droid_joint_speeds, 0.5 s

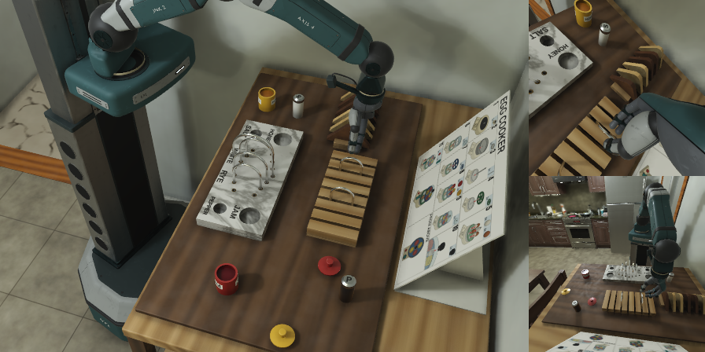R joints -19 53 66 61 -89, 643 169 118, 18 -57 -80, -25 76 -60, 18, tips 15 30 124, 21 64 125, 4 64 125. Torso joints 715. Base. Camera 1046 -739 1066, -40 55 -73, 81 59 0

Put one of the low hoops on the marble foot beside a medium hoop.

[0.00, 0.03, -0.05, 0.02, 0.00, 0.81, 0.000, 0.000, 0.000, 0.000, 0.000, 0.000, 0.000, 0.000, 0.000, 0.000, 0.000, 0.000, 0.000]
